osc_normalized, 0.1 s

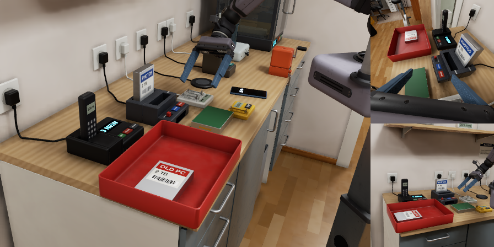R 422 371 128, -42 57 -70, 88 45 -16, 128. Camera -683 869 589, 82 -34 -46, -35 -93 6

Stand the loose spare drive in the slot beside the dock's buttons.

[-0.030, -0.084, -0.049, 0.067, -0.008, 0.093, -0.99]
